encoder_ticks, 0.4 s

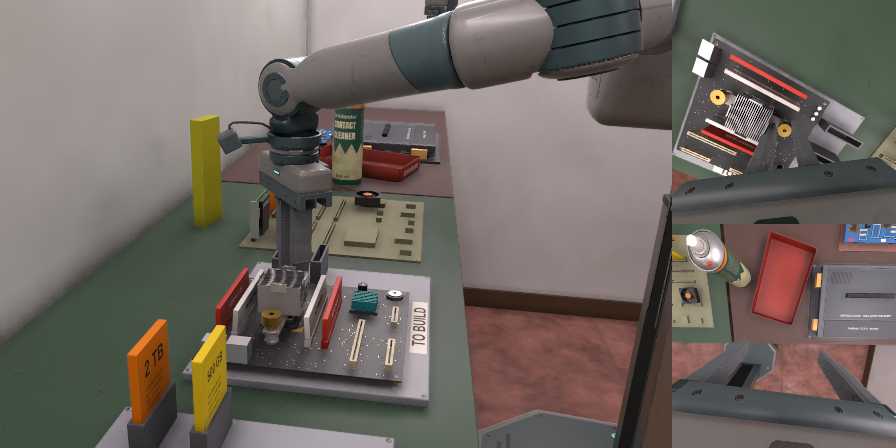R joints 103 59 -86 125 -76 98 -113, 475 -296 270, 0 0 -100, 0 -100 0, 128. L joints 86 75 -101 93 -92 75 -118, 532 576 51, 0 0 -100, 70 -72 0, 27. Torso joints 789. Base. Camera 266 1342 411, 25 -91 -33, -96 -27 3
3215,2720,1070,3468,1181,3167,763,128,3026,2903,894,3103,1006,2898,706,27,789,0,0,2048

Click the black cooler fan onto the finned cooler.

3214,2720,1070,3468,1181,3167,763,128,3064,2912,920,3124,1014,2962,718,27,789,0,0,2048
